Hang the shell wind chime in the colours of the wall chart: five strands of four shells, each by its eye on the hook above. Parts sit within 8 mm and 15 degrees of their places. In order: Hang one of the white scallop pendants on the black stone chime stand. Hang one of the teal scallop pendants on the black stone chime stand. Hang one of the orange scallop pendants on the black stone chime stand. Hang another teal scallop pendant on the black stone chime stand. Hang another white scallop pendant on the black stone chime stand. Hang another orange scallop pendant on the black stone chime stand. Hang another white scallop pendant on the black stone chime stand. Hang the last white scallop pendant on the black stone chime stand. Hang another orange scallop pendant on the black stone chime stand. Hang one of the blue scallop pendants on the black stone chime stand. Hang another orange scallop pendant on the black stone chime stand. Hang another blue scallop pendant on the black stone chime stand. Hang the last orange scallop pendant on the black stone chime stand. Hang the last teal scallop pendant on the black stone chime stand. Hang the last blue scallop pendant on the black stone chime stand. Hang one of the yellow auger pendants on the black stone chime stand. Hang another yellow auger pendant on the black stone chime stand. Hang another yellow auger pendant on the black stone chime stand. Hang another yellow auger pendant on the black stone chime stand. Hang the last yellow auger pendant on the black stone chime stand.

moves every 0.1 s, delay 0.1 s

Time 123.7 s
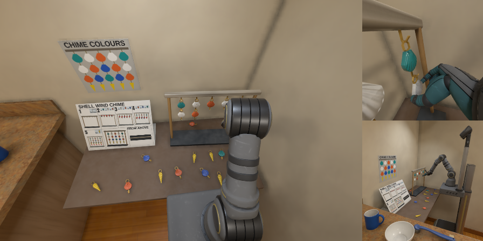C549 R579646388497558581600499504022t513515604i512563605m505536558e536560301 E493549

Rt500502500i501498500
Rt500499500i500501500
hold
Rt500498500i500502500
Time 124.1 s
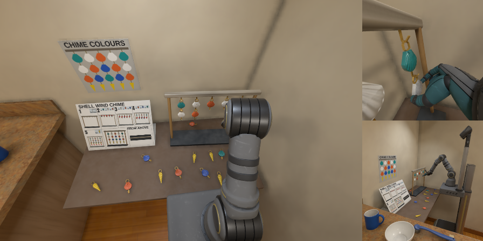C549 R579646388497558581600499504023t513514604i513564605m505536558e536560301 E493549

Rt500498500i500502500
Rt500497500i500503500
Rt500495500i500505500m500500502
Rm500500503
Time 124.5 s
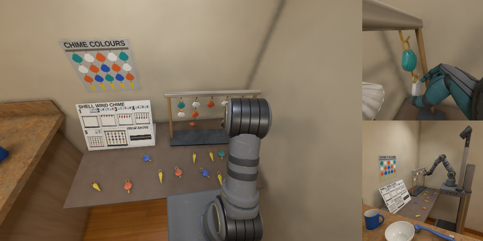C549 R579646388497558581600499504028t513511604i513568605m505536558e536560301 E493549

Ri500503500m500500503
Rm500500502
R500497496m500500502
R499493487
R493494476497497501500
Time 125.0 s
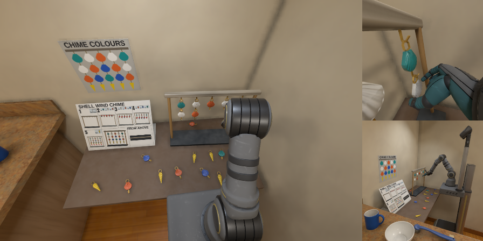C549 R579646387497558581600499504032t513508604i513570605m505536562e536560300 E493549

R482503465493493502500
R469518466490486502500
R457533478490478501500
R453541497492471500500
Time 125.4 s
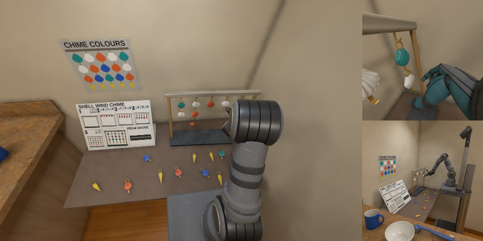C549 R572648376488564576599502514033t513508604i513570605m505536562e537555293 E493549

R455544514496466499500
R460542525499463499500
R463540533502461499500
R465538538503460500500
